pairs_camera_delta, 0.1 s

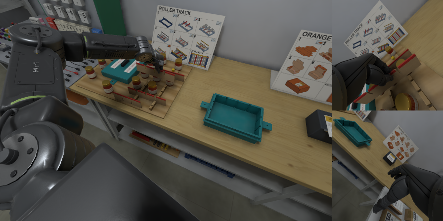R 520 272 221, 0 61 79, 37 -74 57, 81, tips 13 -10 103, 18 89 104, 3 90 105, -11 90 102, -24 88 86. L -33 -198 733, 3 56 83, -42 76 -50, 0, tips 13 -34 104, 21 -42 106, 5 -43 105, -8 -33 51, -18 -33 46. Base. Head 36 52. Camera 585, 0 -61 -79

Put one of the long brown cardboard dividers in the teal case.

R: position x=+0 y=+0 z=+0 | L: position x=+0 y=-2 z=-3 thumb thumb_x=+10 thumb_y=-46 thumb_z=-41 index index_x=-12 index_y=+29 index_z=-20 middle middle_x=-3 middle_y=+26 middle_z=-20 ring ring_x=+0 ring_y=+0 ring_z=-1 little little_x=+0 little_y=+0 little_z=-1 | base forward=+0 left=+0 turn_left=+0.0
